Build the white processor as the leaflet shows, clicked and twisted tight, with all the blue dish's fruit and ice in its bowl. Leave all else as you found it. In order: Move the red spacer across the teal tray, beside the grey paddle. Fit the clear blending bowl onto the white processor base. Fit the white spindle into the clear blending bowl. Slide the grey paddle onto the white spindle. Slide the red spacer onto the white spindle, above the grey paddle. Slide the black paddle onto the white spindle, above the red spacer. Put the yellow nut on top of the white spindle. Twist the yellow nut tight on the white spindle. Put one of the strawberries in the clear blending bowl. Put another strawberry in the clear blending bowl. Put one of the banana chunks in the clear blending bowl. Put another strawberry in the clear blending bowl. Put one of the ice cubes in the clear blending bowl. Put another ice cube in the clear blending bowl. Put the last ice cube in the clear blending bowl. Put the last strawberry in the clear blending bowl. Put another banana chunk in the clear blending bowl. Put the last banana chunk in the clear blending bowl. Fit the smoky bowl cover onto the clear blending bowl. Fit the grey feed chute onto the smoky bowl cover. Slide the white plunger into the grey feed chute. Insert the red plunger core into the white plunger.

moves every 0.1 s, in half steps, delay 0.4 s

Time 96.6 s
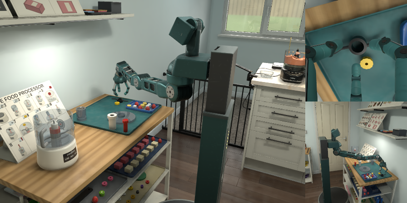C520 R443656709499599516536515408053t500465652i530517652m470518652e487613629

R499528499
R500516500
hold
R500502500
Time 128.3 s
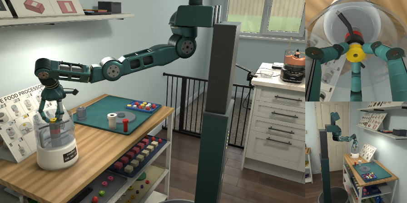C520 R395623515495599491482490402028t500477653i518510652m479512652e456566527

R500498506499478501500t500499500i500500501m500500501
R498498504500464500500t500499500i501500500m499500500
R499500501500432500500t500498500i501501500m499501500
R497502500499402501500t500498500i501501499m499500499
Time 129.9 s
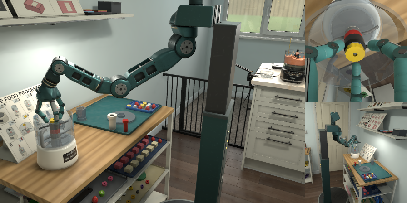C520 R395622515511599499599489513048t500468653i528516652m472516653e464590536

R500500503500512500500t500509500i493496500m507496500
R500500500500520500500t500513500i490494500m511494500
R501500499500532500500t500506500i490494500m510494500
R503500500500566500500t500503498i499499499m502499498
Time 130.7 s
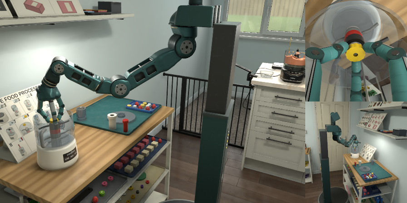C520 R395622515510599495598489482031t500475654i520511653m479512653e464589534

R504496502501612499500t500517492
R501496501501608499500i484490491
R501496501500602500500
R503496503500570500500
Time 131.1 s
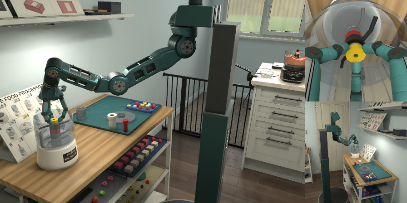C520 R395623515503599489551489415028t500477652i518511651m479512651e462582530

R501496504500530500500
R501496504
hold
Rt500515493i485491492m518489490
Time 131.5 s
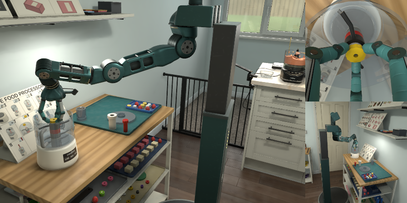C520 R395623515495599490484490402028t500477652i518511651m480512651e457567528

R501496504499496499500t500507497i493496497m508495496
R501496504499490499500t500499500i500500501m500500501
R501496504499482501500t500499500i501500500m499500500
R500498503499472501500t500498500i501501500m499500500
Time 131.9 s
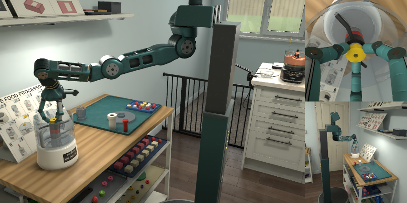C520 R395623515495599491481490402028t500477652i518511651m480512651e456566527

R499500501500442500500t500498500i501501499m499500499
R497500500500408500500t500496500i502501499m498501499
R500502497500390500500t500494500i505503500m496503499
R500500497500386500500t500494500i506503501m496502500
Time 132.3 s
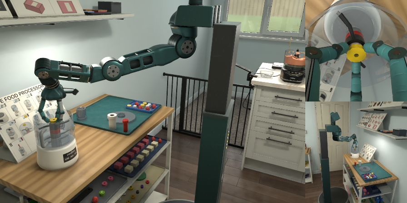C520 R395622515496599490493490401034t500476652i521512652m476514653e457569528

R500500500499386501500
R499500501499386501500t500498501
R499500501500386500500
R497500500500388500500
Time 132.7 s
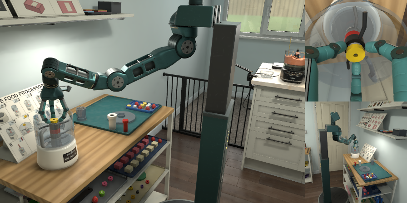C520 R395622515505599490563489423044t500470652i525514651m473516652e462583530

R499500499499420501500m500500501
R500500500499466501500i501501501
hold
R500500503
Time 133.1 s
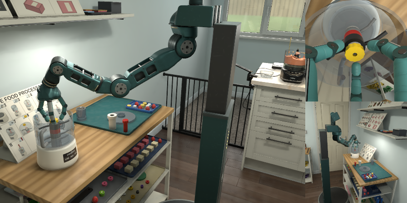C520 R395622515511599497599489497047t500468653i527516652m472516652e464589535

R500500503t500502500i499499500m502499500
R501500501500504500500t500507500i494496500m506496500
R501500501500508500500t500513500i489494500m511494500
R500500500500518500500t500507500i494497500m505497500
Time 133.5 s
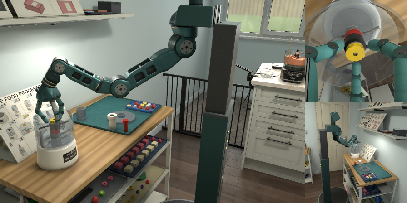C520 R395622515511599498599489513048t500468653i528516653m472516653e464590536

R500500500500528500500t500505497i493496496m507496496
R503500500501556499500t500511493i487493492m515491491
R503500503500588500500t500515492i484491490m519489489
R503498503500608500500t500516493
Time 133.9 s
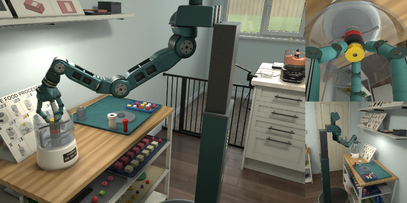C520 R395622515511599497599490506032t500475654i520512653m478512654e464590536

R501496501500614500500t500517493i483490491m520488489
R501496501501616499500m521488488
R501496501501614499500
R501496501500610500500
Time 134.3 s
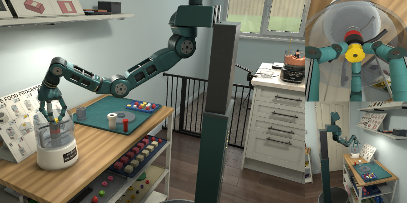C520 R395623515508599491586489449029t500476651i518510650m480512652e464588532

R501496501500604500500
R501496504501582499500
R501496504501542499500
R501496504500512500500
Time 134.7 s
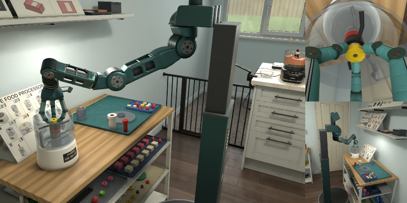C520 R395623515499599488518489402029t500476651i518511651m480512652e459576528

hold
hold
R501496504499494501500t500509496i490494495m512492494
R500496506499488501500t500501500i499499500m501499500
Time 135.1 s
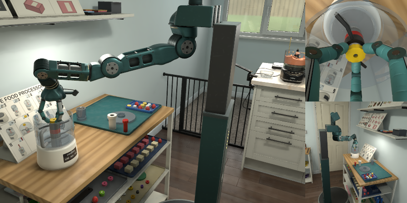C520 R395623515496599491481490402029t500476651i519511651m480512652e456565527

R500496506500478500500t500499500i501500500m499500500
R500498503500464500500t500498500i501501500m499500500
R499500501499432501500t500497500i501501499m500500499
R499502499497402500500t500497500i501501499m499500499
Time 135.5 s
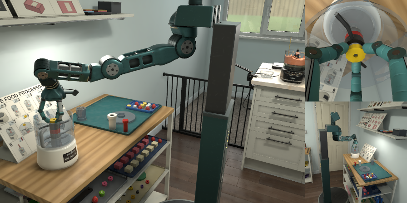C520 R395623515496599490484490402031t500476652i519511651m479512652e457567528

R499502499500388500500t500495500i506503500m496503499
R499500499501386501500t500495500m495503500
R500500500501384501500t500496501i505503502m496502501
R500500500500384500500
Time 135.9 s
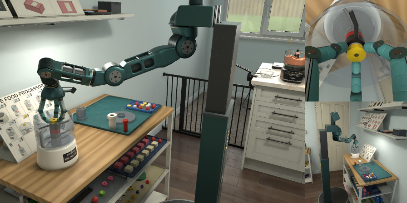C520 R395622515501599488531489406036t500473652i521512651m476514652e460578529

R500500500500386500500
R499500501499394501500
R500500500499434501500
R499500501499478501500
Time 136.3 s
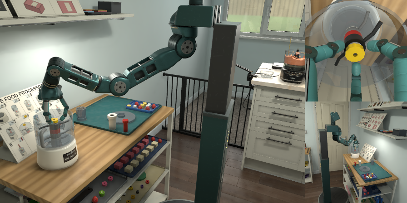C520 R395623515509599494592489463048t500468652i527516653m472516652e464588533

R500500500
hold
Rt500503500i497498500m503498500
R500500503500504500500t500509500i492495500m508496500
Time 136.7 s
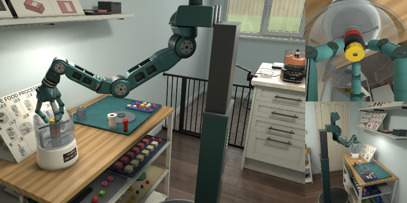C520 R395623515510599499599490513048t500468653i528516653m472516653e464590536

R500500503500510500500t500512500i489493500m511494500
R501500501500520500500t500502499i497498499m503498499
R501500499501534499500t500507496i491495495m509495495
R503500500500566497500t500514493i484491490m517490490
R501498501500598500500t500516493i483490490m517490491
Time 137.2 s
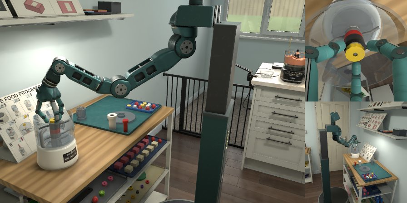C520 R395623515510599498599490510037t500474653i523513653m476514653e464590536

R503498503500612500500t500513495i486492493m514492493
R503498503500614500500t500515494i485491492m517490492
R501498501500614500500t500516493i483490490m519489490
R501498501501614499500t500517492i482489489m520488489
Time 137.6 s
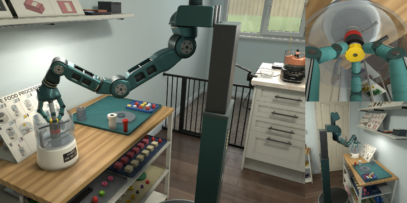C520 R395623515510599494595489473029t500476652i518510651m480512651e464588533

R503498503501608499500i482489489
R501498504500602500500i482489489
R501496504500570500500
R503496506501530499500
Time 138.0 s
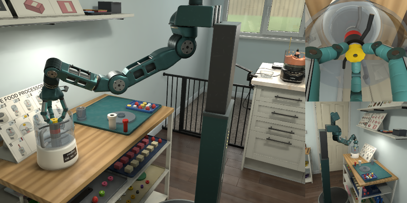C520 R395623515502599488542489410028t500476651i518510651m480512651e460578529

hold
hold
R501496507497494500500t500514494i483489491m518489491
R500496506497488500500t500507497i492495496m509495496
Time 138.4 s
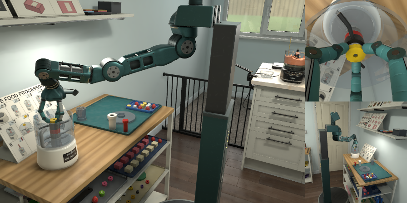C520 R395623515495599490482490402028t500477651i518510651m480512651e456566527

R500496506500480500500t500499500i500500499m501500500
R500498506500466500500t500499500i501500500m499500500
R500498503499432501500t500498500i501500500m499500500
R499500501497400500500t500497500i501500499m499500499
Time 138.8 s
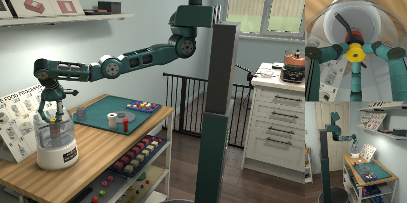C520 R395623515496599490483490402029t500477651i518511651m480512652e457567528

R500502500500386500500t500496500i502501499m498501499
R499502499500384500500t500495501i506503501m496502500
R500500497499384501500t500495501i506503501m495503500
R499498499499386501500m497502501
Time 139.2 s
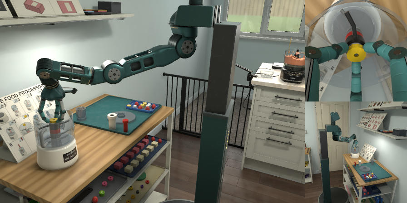C520 R395623515500599489521489403034t500475651i521512652m477514652e460578529

R500500500499386501500i503502500
R499500501499394501500i502501500
R499500501500434503500i501501501
hold
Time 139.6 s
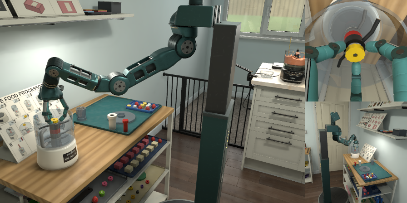C520 R395623515509599492588489453045t500469652i526515652m472516652e464588533

R501500499500496500500
hold
R499500501
hold
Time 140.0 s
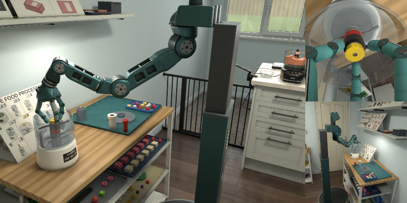C520 R395623515510599499599490512048t500468652i528516652m472516653e464590536

hold
R501500501500506500500t500502500i497498500m503498500
R501500501500512500500t500508500i492496500m508496500
R501500499500520500500t500511500i489494500m511494500
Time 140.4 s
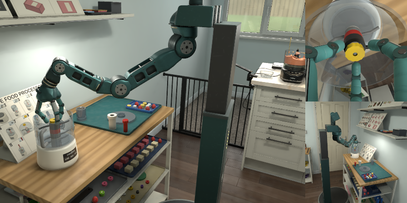C520 R395623515511599499599490513048t500468652i528516653m472516653e464590536

R501500499500534500500t500506500i495497499m505497499
R501500501499566499500t500504498i494496497m507496497
R503500503499598499500t500511494i487492492m515492492
R503500503501612499500t500516492i482490490m519489489
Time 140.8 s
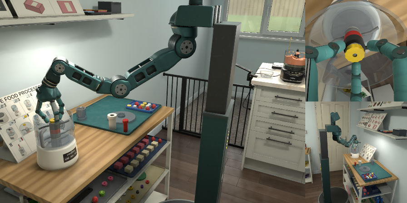C520 R395623515510599498599490507037t500473652i523514653m476514653e464590536

R501498501501614499500t500517492i482489490m521488488
R503498503500614500500
R503498503501614501500
R503496503501608499500
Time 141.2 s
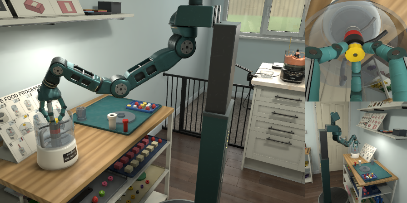C520 R395623515508599492587489453029t500476652i518510651m480512652e463587532

R501496504501600499500
R501496504501570499500
R503496506500532500500
hold
